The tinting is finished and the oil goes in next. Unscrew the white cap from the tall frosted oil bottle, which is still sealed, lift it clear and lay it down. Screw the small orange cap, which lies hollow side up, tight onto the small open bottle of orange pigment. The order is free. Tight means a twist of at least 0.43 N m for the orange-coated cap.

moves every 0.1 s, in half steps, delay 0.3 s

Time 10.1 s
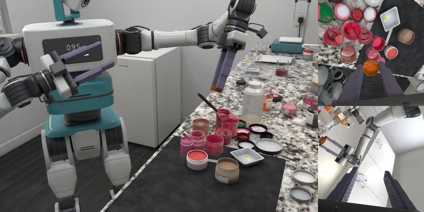C525 R459556463583474550447434553062e340607452 L544588467468590472511474404038e548562551

R570512491537476501500 L420434500490480532500
R576514492539476502500 L412428499489478536500
R576514492539476504500 L412426499489478536500
R578514493538474506500 L411426501490480539500
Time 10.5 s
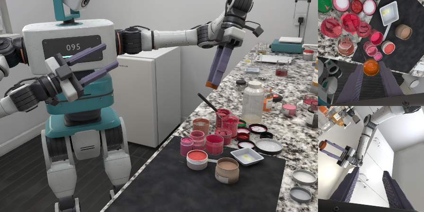C525 R466558462578467553444427538056e350606450 L535582467461585465522472407038e548562555

R577512495536474505500 L416430501492484539500
R576510499534476505500 L425434499493486536500
R568500505526482504500 L439446500495488530500
R558490514516488503500 L458462501496492520500
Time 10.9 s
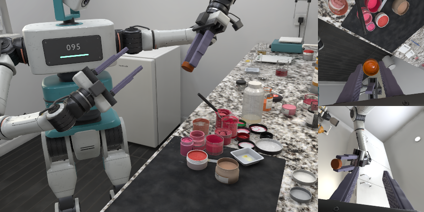C525 R484561460568453556441419503056e373608453 L516566467447569452545474414038e547561562

R549480524510494503500 L479480502498498512500
R542472528 L494494500
R530474524
R520482517
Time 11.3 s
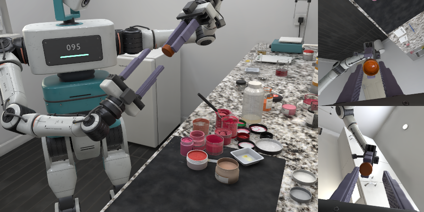C525 R498560463561444556444419481056e390604457 L504555467439557445555481419038e547561565

R510490509
hold
R500500500
hold
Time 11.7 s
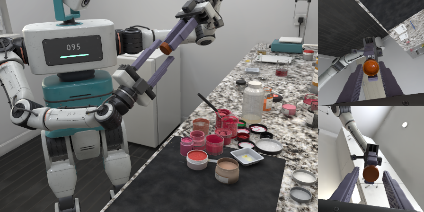C525 R504555467562444555445419480056e393602458 L504555467438556445555482419038e547561565

R500500500500500500475
hold
hold
hold
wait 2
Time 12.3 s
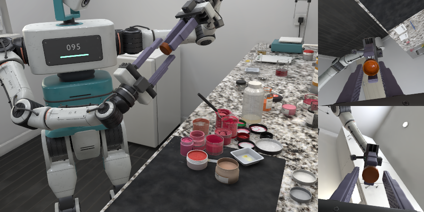C525 R504554468562444555445419480052e393602458 L504555467438556445555482419038e547561565

R500500500 L500500500
R500500500500500500493
R500500500500500500504
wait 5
L500500500500498500518
hold
hold
hold
